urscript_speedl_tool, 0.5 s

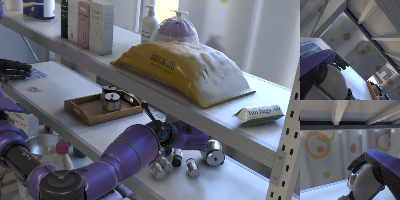R 250 827 1570, 16 67 73, 94 -34 10, 112, tips 26 12 218, 41 151 220, 11 151 220, -17 70 116, -37 68 104. L -684 858 2227, 92 9 -38, -38 6 -92, 168, tips 26 19 216, 37 -182 218, 7 -183 219, -22 -184 213, -49 -181 180. Camera 948, 3 39 92, 100 -9 0

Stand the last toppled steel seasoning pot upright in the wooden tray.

speedl(in_tool([-0.122, 0.117, -0.050, -0.05, -0.17, 0.17]), a=5) # right
rq_move(84) # right
set_thumb([0.000, 0.000, 0.000]) # right
set_index([0.000, 0.000, 0.000]) # right
set_middle([0.000, 0.000, 0.000]) # right
set_ring([0.000, 0.000, 0.000]) # right
set_little([0.000, 0.000, 0.000]) # right
speedl(in_tool([0.000, 0.000, 0.002, 0.00, 0.00, 0.00]), a=5) # left
rq_move(0) # left
set_thumb([0.000, 0.000, 0.000]) # left
set_index([0.000, 0.000, 0.000]) # left
set_middle([0.000, 0.000, 0.000]) # left
set_ring([0.000, 0.000, 0.000]) # left
set_little([0.000, 0.000, 0.000]) # left
